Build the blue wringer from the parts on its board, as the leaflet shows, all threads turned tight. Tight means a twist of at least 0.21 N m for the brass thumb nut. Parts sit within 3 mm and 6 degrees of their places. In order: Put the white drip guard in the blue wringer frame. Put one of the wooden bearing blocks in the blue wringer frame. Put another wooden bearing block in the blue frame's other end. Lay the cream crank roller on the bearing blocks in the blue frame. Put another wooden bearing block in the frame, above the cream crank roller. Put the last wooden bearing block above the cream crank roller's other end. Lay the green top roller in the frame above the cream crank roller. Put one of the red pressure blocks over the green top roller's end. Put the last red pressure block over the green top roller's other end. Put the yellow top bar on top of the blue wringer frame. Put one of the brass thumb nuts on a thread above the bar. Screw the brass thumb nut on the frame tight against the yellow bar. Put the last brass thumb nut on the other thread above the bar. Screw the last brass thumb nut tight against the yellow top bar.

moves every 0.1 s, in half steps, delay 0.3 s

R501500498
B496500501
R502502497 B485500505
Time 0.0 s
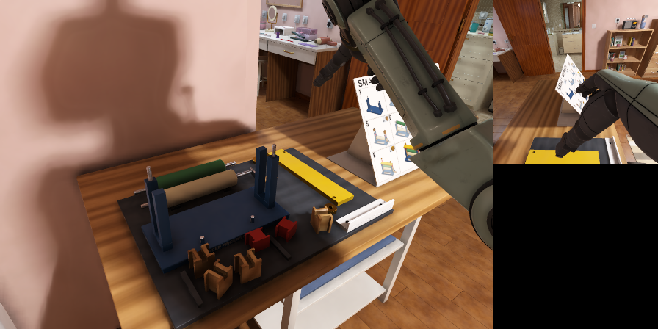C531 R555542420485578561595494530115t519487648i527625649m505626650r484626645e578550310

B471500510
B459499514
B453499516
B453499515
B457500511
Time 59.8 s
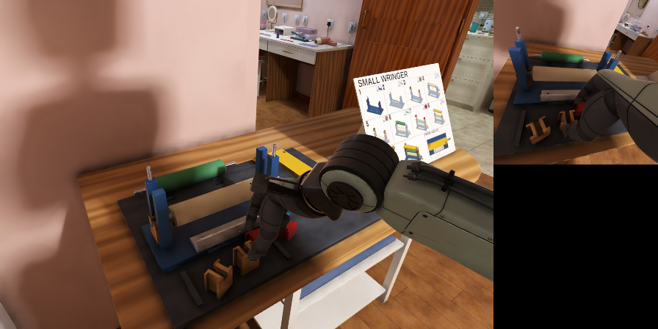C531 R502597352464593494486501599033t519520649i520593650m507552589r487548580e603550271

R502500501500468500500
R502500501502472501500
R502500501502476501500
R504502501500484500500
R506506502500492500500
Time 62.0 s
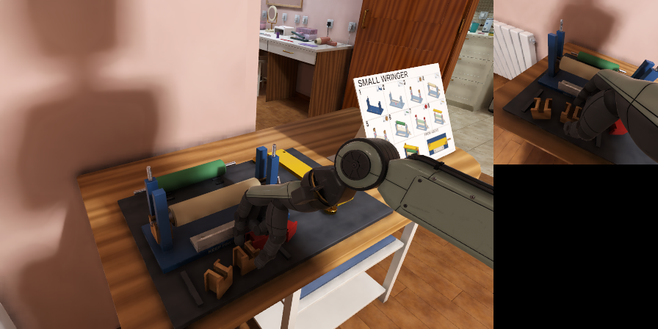C531 R501605352470593478442501582025t520525649i520586651m507552589r487548580e598550274

R500504497500500500500t500504500i501493500
R501502498499500502500t500505500i501492500
R504502498498500503500t500503499i500495498
Rt500510497i501489496m500500498r500501498
Rt501518495i502483494m501500496r500500496
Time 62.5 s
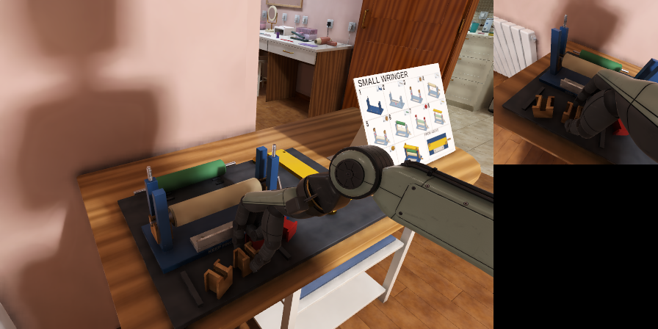C531 R500607351471593479442500581015t520530649i521577651m507552589r487548580e598550274

R501500498t502521495i503481494
Rm500500496r500500496
Rm500500496r500500497
Rm500500496r500500497
Rm500500496r500501497
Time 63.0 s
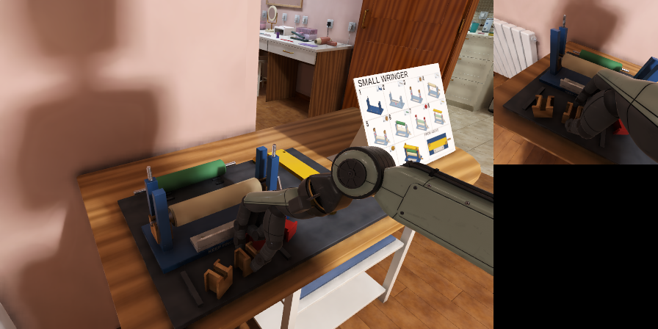C531 R501607351470593478442500581013t519531648i521575650m508552586r487548576e598550274

hold
R501500498m500500496r500501497
hold
Rm500500497r500501497
Rm500501498
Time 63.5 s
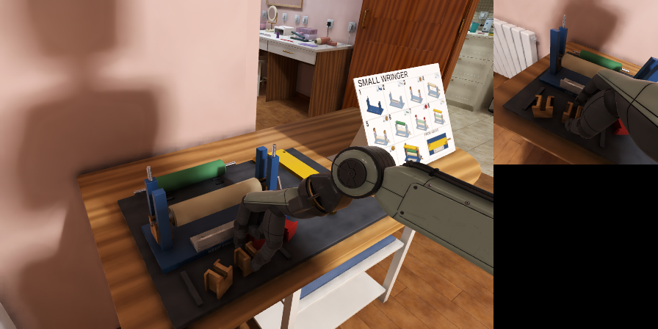C531 R501607351470593478442500581013t519531649i521575650m508553580r487549572e598550274

hold
R501492498m500501499r500501499
R501478498500502500500
R501466498500508500500
R502460497499518502500
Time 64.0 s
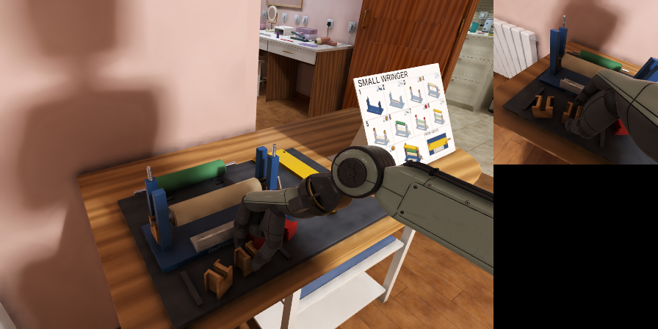C531 R501607351470593478442500581014t519531649i521575650m508553576r487550568e598550274

R503454495499526502500
R502448494500532500500
R501444496500534500500
R501442496500534500500
R503444502498534499500
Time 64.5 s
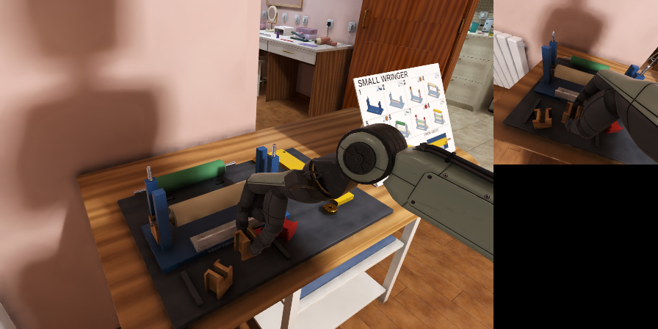C531 R501596351466592483455500589014t519531649i521575650m508554576r487551568e600550272

R505448513498536499500
R507452525500536500500
R510458534500534500500
R511464540498534499500
R513468544500536497500
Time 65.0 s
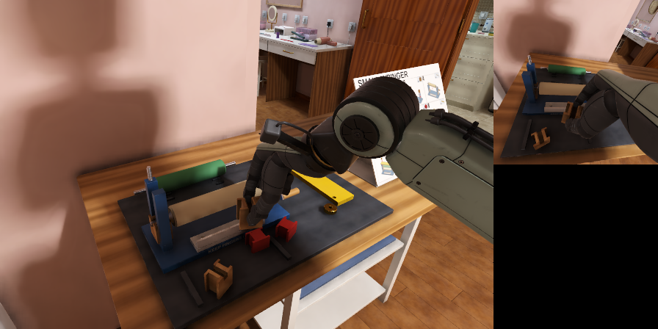C531 R502579355462592496491500600014t519531649i521575650m508554576r487551568e599550274

R512472545501536498500
R512474545500534500500
R512474548500534500500
R514476549501536498500
R512478548500536497500
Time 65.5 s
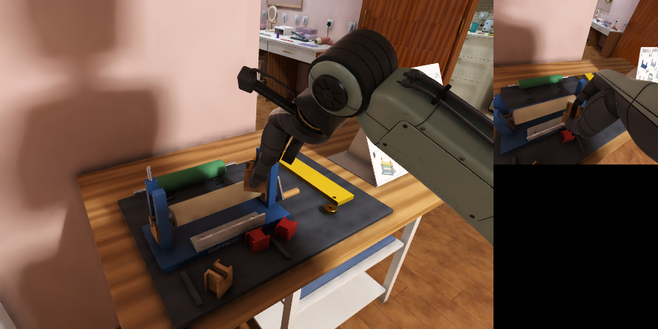C531 R505569368463592508524501597014t519531649i521575650m508554576r487551568e589549281

R512476548498536499500
R512476548500536500500
R514476546501534498500
R514476546501534498500
R512476548500536500500
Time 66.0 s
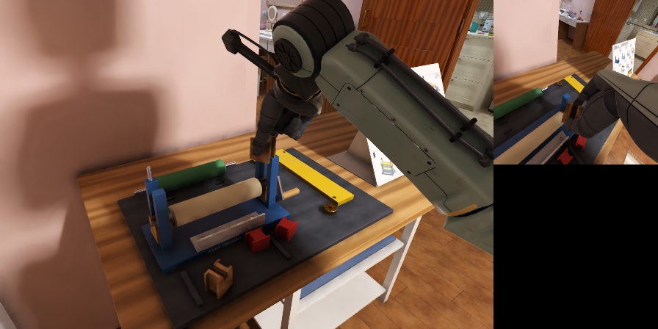C531 R508563381467593518553502585014t519531649i521575650m508554576r487551568e579547289

R512484543500536500500
R508498533501532498500
R506518519500526497500
R504536505500520500500
R502544497500512500500
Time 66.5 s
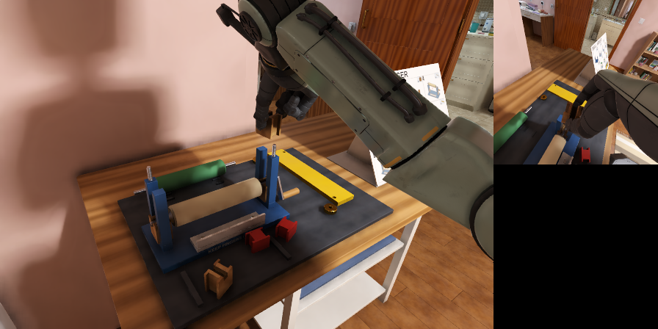C531 R512558395475593528578502563014t519531649i521575650m508554576r487551568e567542300

R501542496
R501528496
R502512497
hold
hold
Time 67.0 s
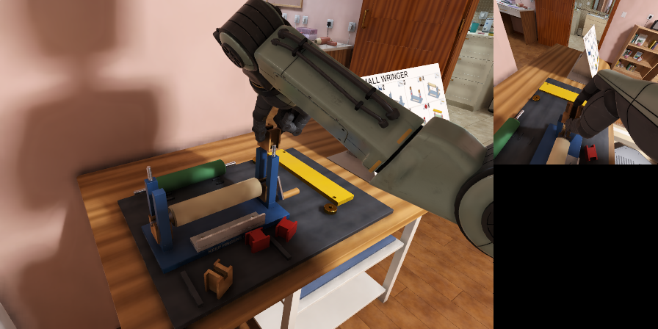C531 R512567396480593531585501552014t519531649i521575650m508554576r487551568e564540303

hold
R500502497
R500502497500502500500
R500504497
R500508497500502500500
R501512498
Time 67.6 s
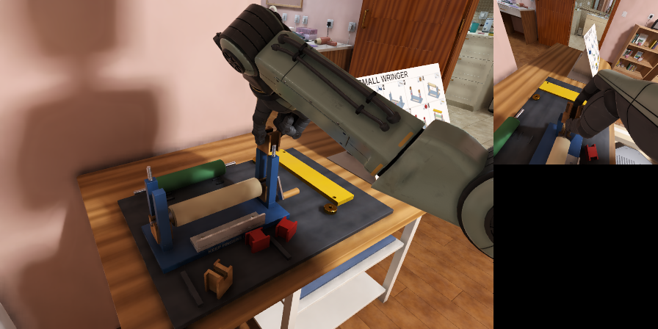C531 R512568396480593531585501552014t519531649i521575650m508554576r487551568e565540302

R501512498
R502512497
R502510497
R501510498
R501512498
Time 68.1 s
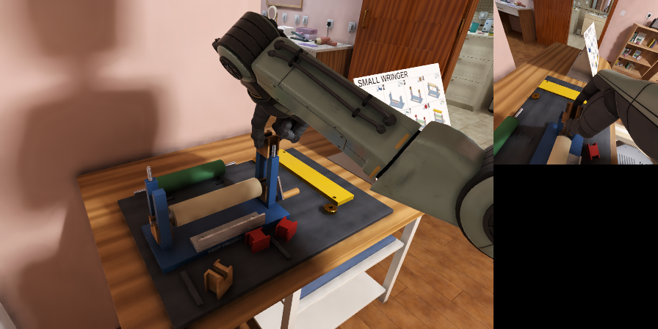C531 R512571396480593531586501551014t519531649i521575650m508554576r487551568e565540302

hold
R502504497
hold
hold
hold
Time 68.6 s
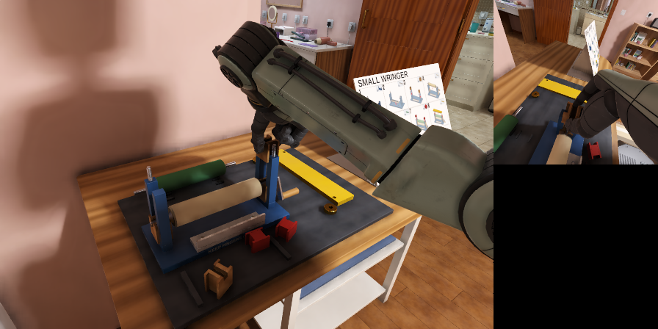C531 R512573396480593531586501551014t519531649i521575650m508554576r487551568e565541302

R502502497508500503500
R502504494516500509500
R503506492522500513500
R503508492527500517500
R506510492529500518500
R505512493531500519500t504519495
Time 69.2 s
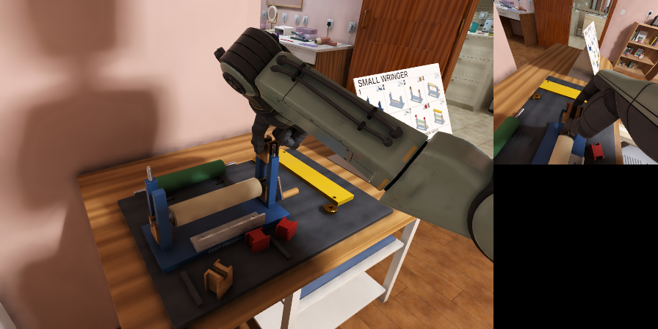C531 R512574396476589538586501551014t519531649i521575650m508554576r487551568e569543298

R503514495532500518500
R503518492530500516500
R503528492522500513500
R502540494515500510500
R501550498505500503500
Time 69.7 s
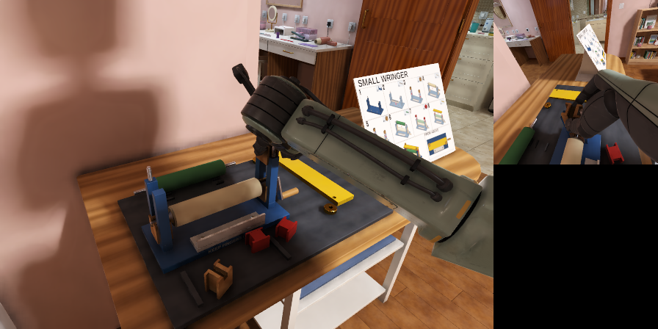C531 R512576396463571560586501551014t520531649i521575650m508554576r487551568e580548288

R501552498498500499500
R501538498497500498500
R501526498497500498500
R501514498
Rt501519495
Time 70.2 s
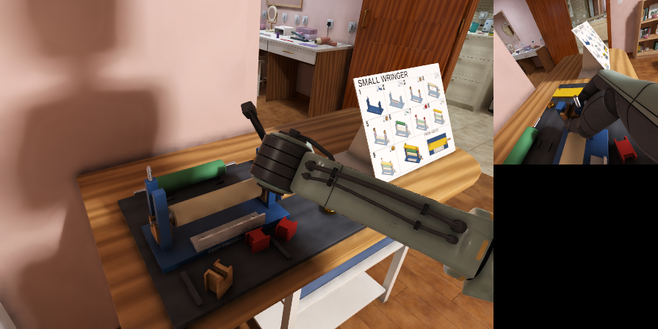C531 R512586396460563566586501551014t521531649i521575650m508554576r487551568e582548286

hold
hold
R501502498502500501500t501510498i502491498
R502502497503500502500t501500500i500499500
R502502497502500501500t500499500i500501500
R501500498498500499500t500499500
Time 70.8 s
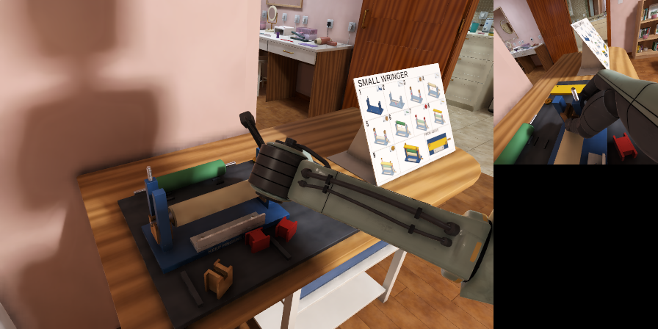C531 R512589396460565565586501551014t521531649i521575650m508554576r487551568e581548287

Ri500501500
R502498497502500501500t500499500
R507480490503500502500t500495500i499505500m500500501r500500501
R509456484502498501500t499491500i498512499m500501504r500498505
R512440479500492500500t499490500i499513499m500499505r500499506
